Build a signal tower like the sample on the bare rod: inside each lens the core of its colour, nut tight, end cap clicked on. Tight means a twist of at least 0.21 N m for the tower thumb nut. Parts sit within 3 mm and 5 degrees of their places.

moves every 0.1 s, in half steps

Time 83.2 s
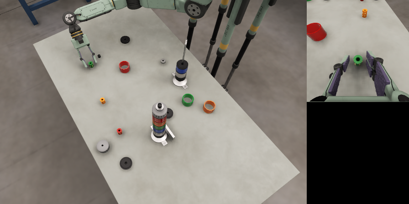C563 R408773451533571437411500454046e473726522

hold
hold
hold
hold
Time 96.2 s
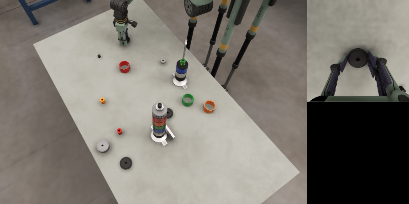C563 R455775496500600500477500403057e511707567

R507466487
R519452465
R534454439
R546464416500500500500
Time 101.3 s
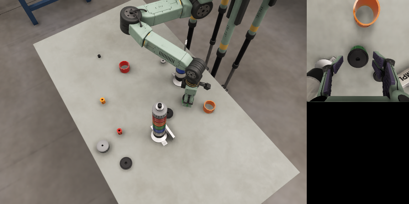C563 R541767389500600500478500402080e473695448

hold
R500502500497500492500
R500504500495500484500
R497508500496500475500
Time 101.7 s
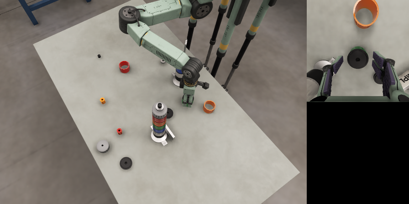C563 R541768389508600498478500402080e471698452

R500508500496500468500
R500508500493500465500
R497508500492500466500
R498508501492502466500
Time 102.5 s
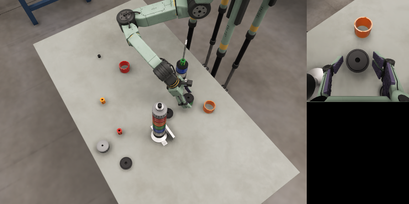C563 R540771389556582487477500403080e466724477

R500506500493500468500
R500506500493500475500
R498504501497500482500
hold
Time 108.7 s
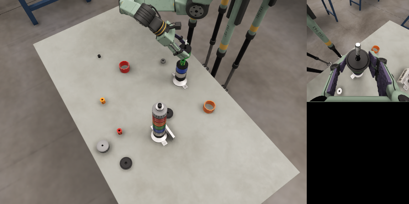C563 R532716422570570487481500402057e466719503

R498576501e513546523
R498572501e513546523
R500558500
R500540500
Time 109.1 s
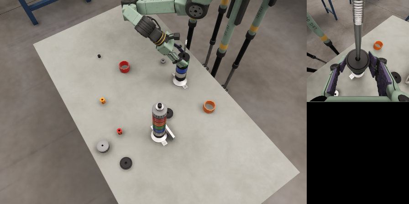C563 R532730422570570486481500402057e469729507

R500522500
R500516500
R500510500
R500508500
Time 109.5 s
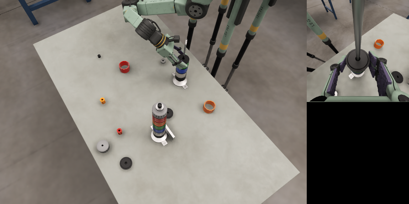C563 R532734422569571486481500402057e469731508

hold
hold
R500500500
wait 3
R500500500500500500518
hold
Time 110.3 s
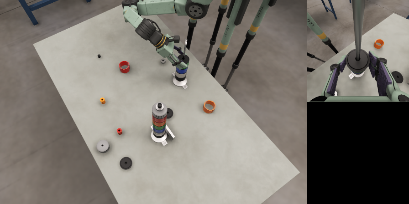C563 R532734422569571486481500402059e470732508

hold
hold
hold
hold
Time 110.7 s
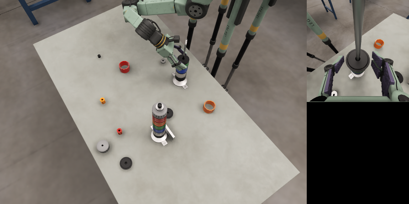C563 R532734422569571486481500402075e469732509

R493496501
R472484504
R448476505500502500500
R421480503498504501500
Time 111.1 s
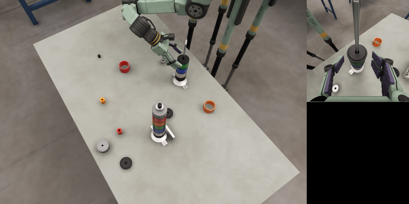C563 R524730423569571485479500402075e469730510

R402492500501506502471
R398514495501508502500
R399530490501510502500
R402538485501512502500
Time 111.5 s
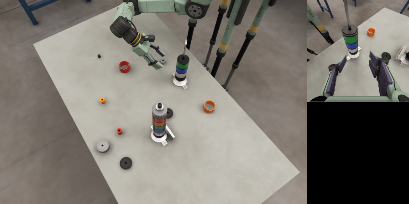C563 R502734422568571481473500404059e471731513

R401540480501514504500
R402540475501514504500e496488498
R403538469500516503500e491466502
R405536465500520503500e490472490
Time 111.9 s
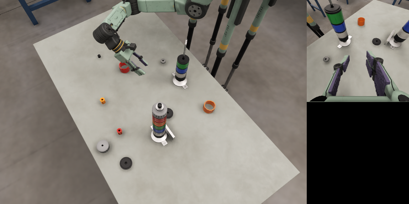C563 R481742416565572474462500407046e470729513

R403536463501522504500e491488479
R404534461500520503500e490494467
R405534459500520503500
R404534461501522502500
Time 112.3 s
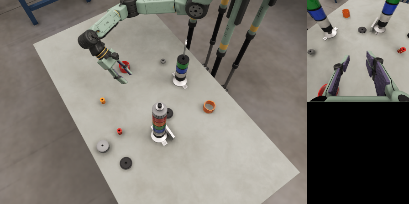C563 R460749408560572465449500414046e468727507

R402532462500522500500
R403530463498522501500
R402532462498522501500
R402534462498520501500
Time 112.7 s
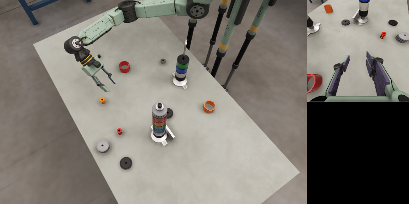C563 R439755401555571456437501423046e466725496

R412536464498518501500
R438536469498516501500
R464534477498512501500
R484528482
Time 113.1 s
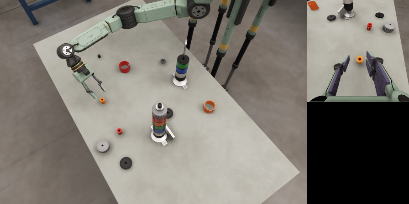C563 R427762396551570450430500429046e465724485

R496520488
R499512493
R500506497
hold
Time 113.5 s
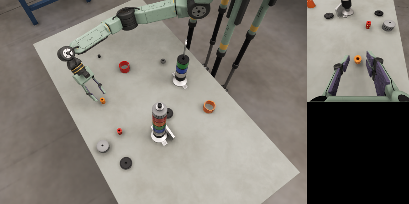C563 R427765394550571450429500429046e465725483

hold
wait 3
R503508498
R506518495
R508526494
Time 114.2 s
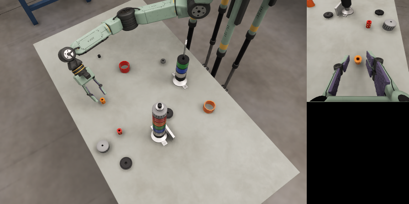C563 R427767394550571450429500429046e466726483

R507526492
R505522494
R505518496
R503514498
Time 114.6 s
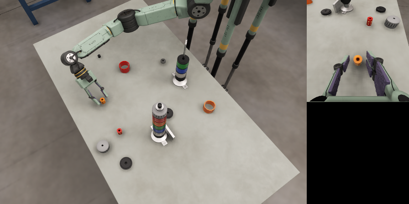C563 R429771393550571450429500429046e466729483

R503510498
hold
hold
hold
R500500500500500500472
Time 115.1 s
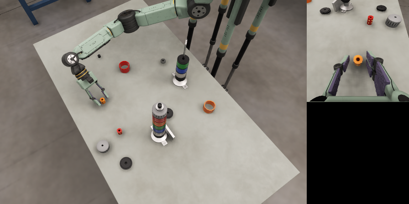C563 R429773392550571450429500429046e466729483

hold
hold
hold
hold
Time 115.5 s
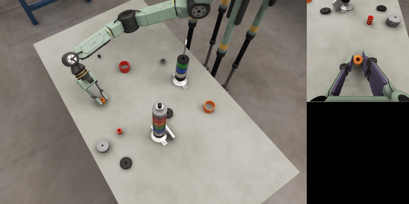C563 R429773392550571450429500429023e466729483

hold
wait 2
R503486500500500500493
R508462501500500500504
R525440506
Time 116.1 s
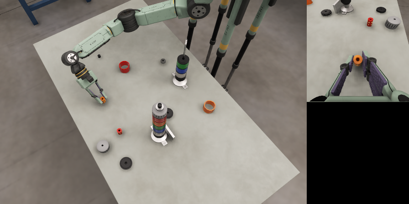C563 R430769392550571450429500429023e466728484

R549424511
R569420515
R581426516
R587432518500496497500
